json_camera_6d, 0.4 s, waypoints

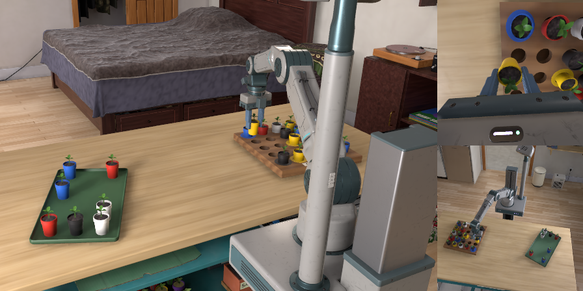R 131 -78 1877, -4 92 39, 86 -17 48, 40. Base. Camera 779, 3 -92 -40
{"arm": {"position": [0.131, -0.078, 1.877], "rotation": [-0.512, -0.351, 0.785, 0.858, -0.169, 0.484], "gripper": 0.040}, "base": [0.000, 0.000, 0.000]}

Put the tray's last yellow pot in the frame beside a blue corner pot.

{"arm": {"position": [0.146, -0.066, 1.899], "rotation": [-0.511, -0.354, 0.783, 0.859, -0.171, 0.483], "gripper": 0.030}, "base": [0.000, 0.000, 0.000]}
